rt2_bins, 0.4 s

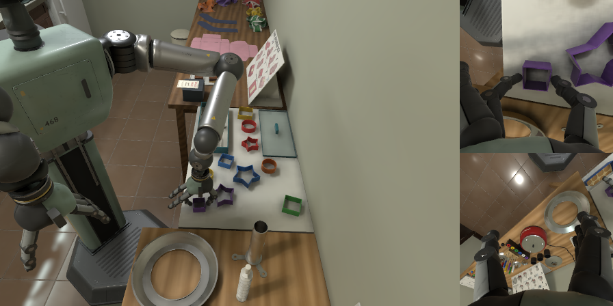R 440 -206 355, 0 0 -100, 0 100 0, 126, tips 0 -75 145, 23 74 147, 0 74 147, -23 74 147. L 430 192 32, -3 -4 -100, 71 70 -5, 49, tips 0 35 145, 23 -102 129, 0 -32 147, -23 -103 129. Base. Camera 860 -241 896, -41 58 -70, 79 61 5

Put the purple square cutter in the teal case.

0 128 128 128 128 128 128 0 128 128 128 128 128 128 128 128 128 128 128 128 128 128 128 128 128 128 197 128 127 127 128 128 128 128 131 127 128 129 129 128 128 128
